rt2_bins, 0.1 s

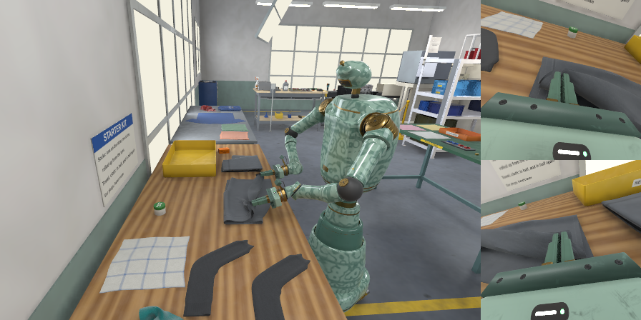R 447 -201 869, 98 -5 -17, -5 -100 -1, 4. L 564 151 879, 95 -6 -30, -6 -100 0, 4. Base. Camera 792 1217 1518, -13 -92 -36, -99 13 2

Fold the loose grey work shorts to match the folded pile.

0 128 128 128 128 128 127 204 128 128 128 129 129 127 204 128 128 128
